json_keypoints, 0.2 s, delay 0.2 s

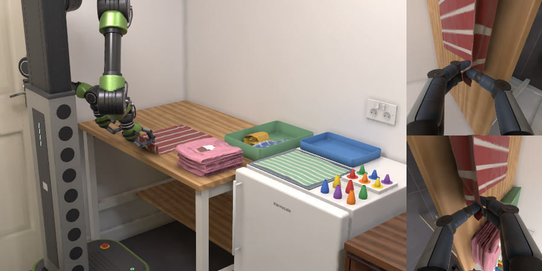R 280 -123 66, 78 1 -63, 63 0 78, 0, tips 0 1 143, 12 10 146, -12 11 146. L 277 116 66, 78 -1 -62, -62 0 -78, 0, tips 0 -6 140, 12 -13 146, -12 -17 144. Base. Camera -1033 -2222 956, 58 75 -33, 79 -61 0
{"right": {"points": [186.8, -124.0, 140.9, 274.1, -122.9, 58.0, 286.6, -122.8, 73.6], "thumb": [0.0, 1.5, 142.7], "index": [11.5, 10.1, 146.3], "middle": [-11.5, 11.2, 145.7]}, "left": {"points": [182.7, 117.2, 140.7, 270.4, 116.4, 58.2, 282.8, 116.4, 73.8], "thumb": [0.0, -6.2, 139.7], "index": [11.5, -13.0, 146.3], "middle": [-11.5, -17.1, 143.6]}, "base": [0.0, 0.0, 0.000]}

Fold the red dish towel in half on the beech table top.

{"right": {"points": [257.1, -125.5, 238.4, 349.4, -125.6, 161.0, 360.9, -125.4, 177.4], "thumb": [0.0, 27.0, 124.2], "index": [11.5, -13.7, 134.0], "middle": [-11.5, -13.8, 133.7]}, "left": {"points": [254.9, 118.6, 239.5, 347.9, 119.3, 163.1, 359.3, 119.3, 179.5], "thumb": [0.0, -25.2, 125.6], "index": [11.5, 14.5, 133.0], "middle": [-11.5, -3.4, 138.6]}, "base": [0.2, 0.0, 0.000]}
